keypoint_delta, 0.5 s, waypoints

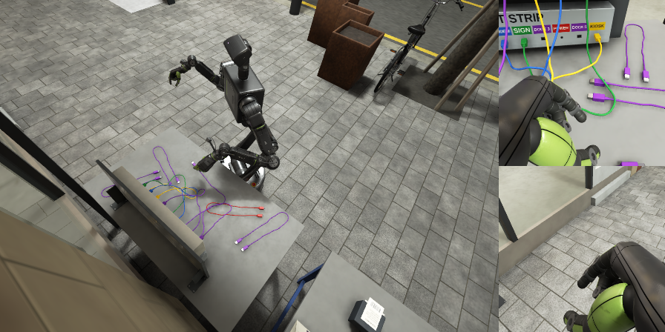R -490 1124 1501, -22 79 -57, -93 0 36, 18, tips 15 24 124, 15 70 125, 6 43 74, -10 40 66, -21 39 59. L -233 1201 818, -51 79 34, 55 0 84, 18, tips 15 -23 124, 15 -70 125, 6 -43 74, -10 -41 66, -21 -39 60. Base. Camera 1310, 6 82 57, 100 -8 0

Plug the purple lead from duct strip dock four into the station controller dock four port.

R500500500t500500500i500500500m500500500r500500500l500500500 L464554541541503522519504530t500500500i500500500m500500500r500500500l500500500 B500500500
